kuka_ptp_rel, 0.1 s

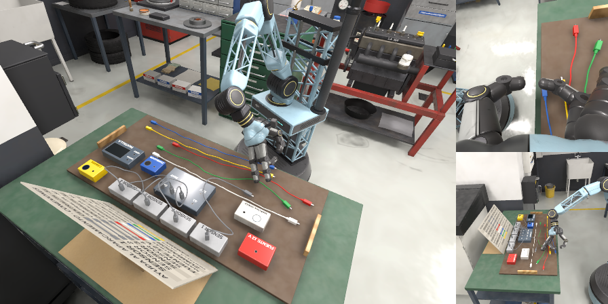R joints 1 29 38 98 33 66 -3, 522 458 64, -44 58 -68, 88 43 -21, 23, tips 0 -24 158, 30 124 157, 0 22 160, -30 125 157. Torso joints 241. Base. Camera 1082 889 704, -44 -58 -68, -83 56 5

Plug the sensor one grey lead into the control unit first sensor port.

PTP_REL {A1 -0.15, A2 -0.02, A3 -0.10, A4 -1.47, A5 -0.19, A6 0.45, A7 0.47}
GRIP(23.1)
